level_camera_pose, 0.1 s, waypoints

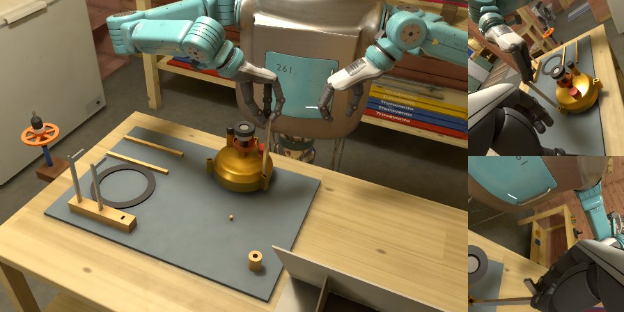R 81 559 817, 25 90 -36, 88 -6 47, 0, tips 15 36 124, 21 50 125, 4 52 125. L 246 565 846, 0 100 0, 98 0 22, 34, tips 15 -22 124, 21 -71 125, 4 -72 125. Base. Camera 792, 1 64 77, 100 -1 0
R520640454525590464588494547000t500500500i500500500m500500500 L562641461500600500598500522034t500500500i500500500m500500500 B500500500

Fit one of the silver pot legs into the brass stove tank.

R520641455527590465586494551001t504518493i499489496m500496498 L561641461500600500597500522034t500501500i501500500
